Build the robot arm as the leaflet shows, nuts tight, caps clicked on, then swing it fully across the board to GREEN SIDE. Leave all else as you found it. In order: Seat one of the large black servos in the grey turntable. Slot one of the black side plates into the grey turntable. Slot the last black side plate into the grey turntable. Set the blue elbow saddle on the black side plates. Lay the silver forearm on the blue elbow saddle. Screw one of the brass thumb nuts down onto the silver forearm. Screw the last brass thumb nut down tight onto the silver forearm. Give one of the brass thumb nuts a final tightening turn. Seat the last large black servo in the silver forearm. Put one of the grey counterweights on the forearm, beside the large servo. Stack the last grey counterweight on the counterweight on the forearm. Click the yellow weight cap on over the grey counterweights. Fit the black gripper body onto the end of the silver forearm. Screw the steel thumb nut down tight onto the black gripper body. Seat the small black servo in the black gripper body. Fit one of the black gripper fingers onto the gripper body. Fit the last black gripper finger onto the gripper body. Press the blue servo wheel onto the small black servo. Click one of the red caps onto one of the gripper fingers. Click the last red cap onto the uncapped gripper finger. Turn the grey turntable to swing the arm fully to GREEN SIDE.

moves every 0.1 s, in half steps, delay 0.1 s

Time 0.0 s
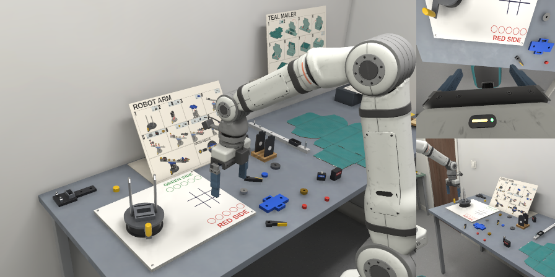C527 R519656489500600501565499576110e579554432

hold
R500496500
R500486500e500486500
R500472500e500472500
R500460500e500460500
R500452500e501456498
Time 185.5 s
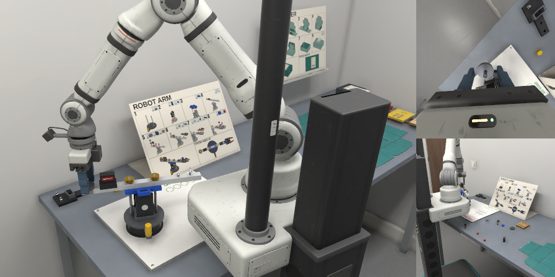C527 R422663495499600501500499600052e485536490

R500470500
R502446504
R511420509
R532418524
R562444549500498500500
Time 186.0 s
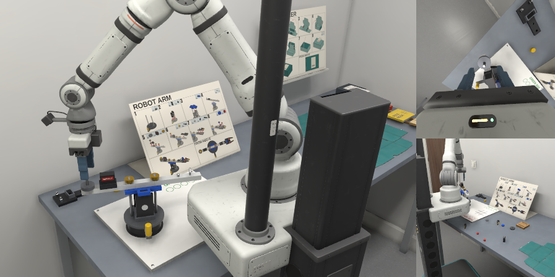C527 R423650496499600501500499600052e492531490

R583482568
R591512574
R591526574
R591530574500498500500
R591530574
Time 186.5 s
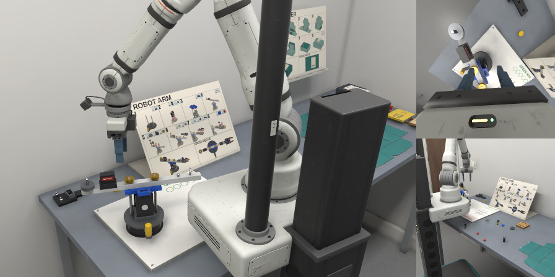C527 R445649514499600500499500600052e507523496

R593532575
R591530574
R591530574501498498500
R592532572
R594532573501498498500
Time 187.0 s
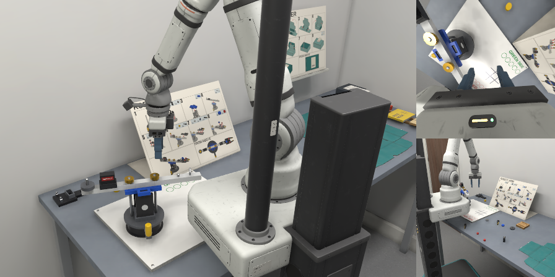C527 R470657534499600500497500600052e515521505

R595532571
R595530571503498499500
R593530570502498501500
R594530568500498500500
R596532569501498498500
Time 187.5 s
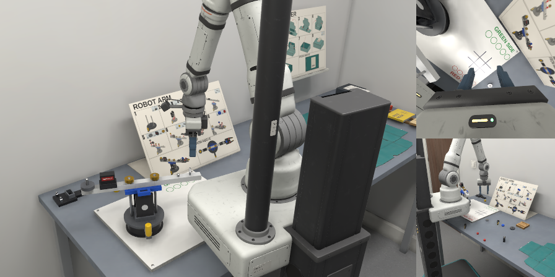C527 R495665552498600500496500600052e521523518

R597532568
R598532566501498498500
R598532566
R598532566503498499500
R599532564503498499500
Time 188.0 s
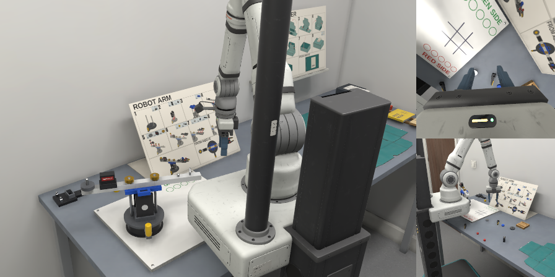C527 R522674569499600500494500600052e531528534

R602530564501498498500
R602530564501498498500
R602532564
R603532562501498498500
R603532562
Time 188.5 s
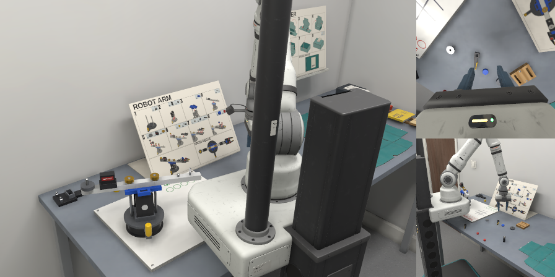C527 R549682585499600500492500600052e547536549

R602532564
R590542556
R569556544
R543560529500498500500
R520552514
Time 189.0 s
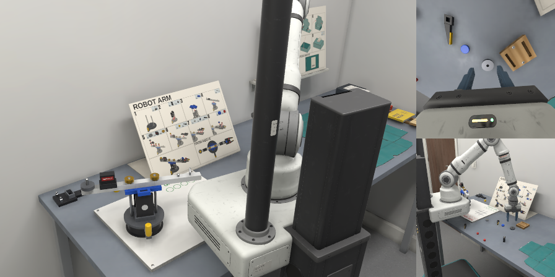C527 R571693598499600500491500600052e563548560

R507532504
R500514500
hold
hold
hold
hold
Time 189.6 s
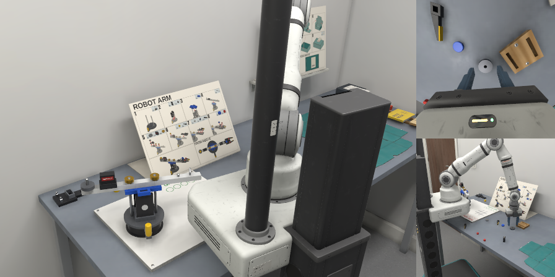C527 R573699600499600500491500600052e565554565

R500516500501500498500
R501532498502502497500
R501536498
R500530500
R500516500
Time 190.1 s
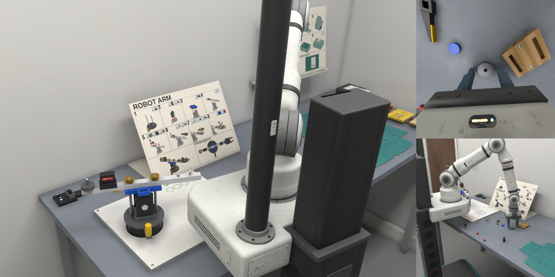C527 R573705599500600501492499600052e566558567

hold
hold
hold
R500500500500500500460
R500500500500500500460
R500500500500500500460
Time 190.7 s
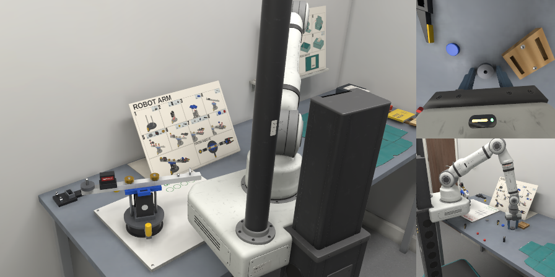C527 R573707599500600501492499600044e566560569

R500498500500500500461
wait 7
R500498500
R500488500
R498472499
R491450492
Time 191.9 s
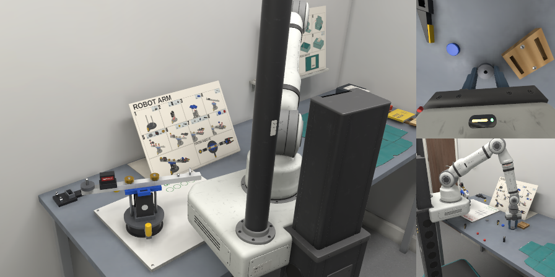C527 R573706599500600501492499600037e566559568

R474430482
R449426469
R423440454
R406456443
R401462440500502500500
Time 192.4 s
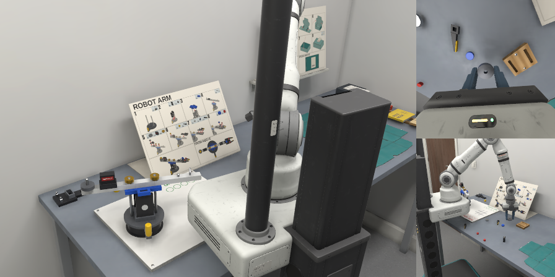C527 R563690593501600501492499600037e557545558

R401464440
R401464440
R401464440499502502500
R401464440
R399466439
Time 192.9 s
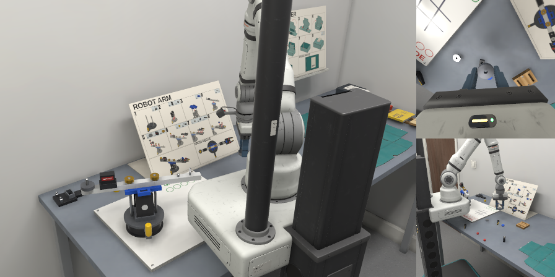C527 R536680578501600502493498600037e539534545

R400466437499502502500
R403464437
R404464435
R403464437499502502500
R402466434
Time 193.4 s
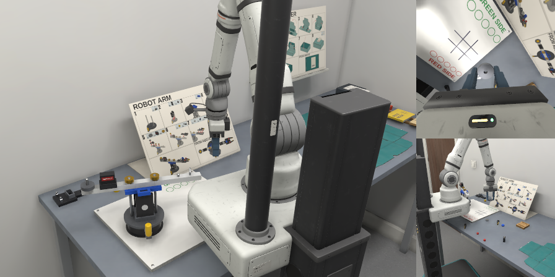C527 R509671561500600502495498600037e525526529

R403466432499502502500
R405466433
R405464433500502500500
R404464431
R405464429499502502500
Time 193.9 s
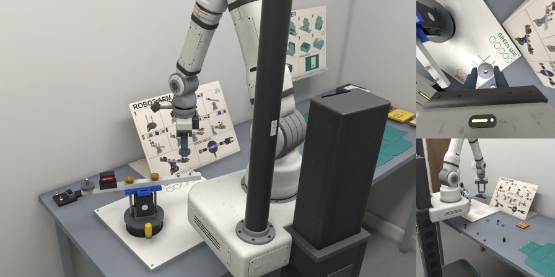C527 R484661544500600502496498600037e518522512

R405466429
R407466430497502501500
R406464427
R406464427499502502500
R406464427499502502500
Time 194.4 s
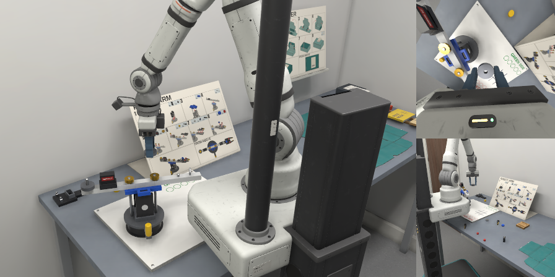C527 R459652525500600502498498600037e513521501

R406466427
R406466427
R404468426
R405474424500502500500
R420502435
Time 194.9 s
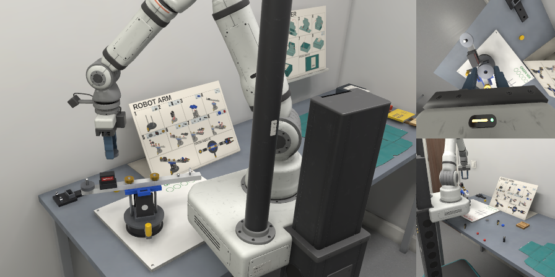C527 R435643505500600502499498600037e505524493

R444542454
R468562476
R486554492
R498532499
R502512501
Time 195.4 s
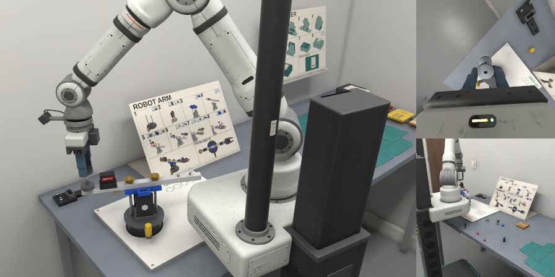C527 R421652495500600502500498600037e491531489

hold
hold
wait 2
R500504500499500502500
R500510500
R500514500499500502500
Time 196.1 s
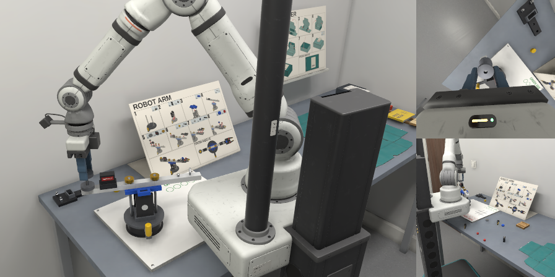C527 R421654495499600501500499600037e490532489

R500516500
R500520500
R500524500
R500522500
R500518500
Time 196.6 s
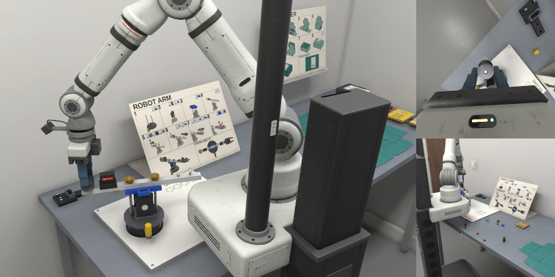C527 R421659495499600501500499600037e487534490

hold
hold
R500500500
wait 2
R500500500500500500510
R500500500500500500508
hold
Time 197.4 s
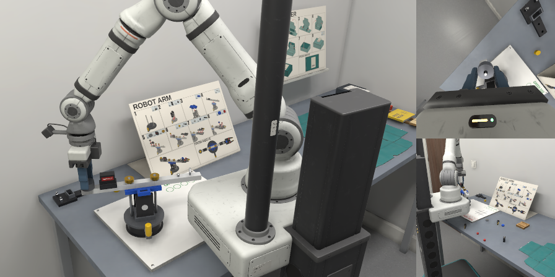C527 R421661495499600501500499600039e486535490

hold
hold
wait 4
R500498500
R500486500
R500470500
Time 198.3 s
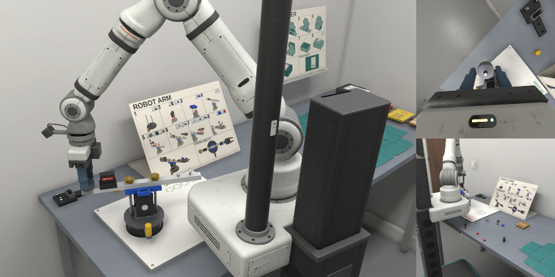C527 R421660495499600501500499600045e486535490

R504452509
R504434528
R504442556
R506476590500498500500
R508510610
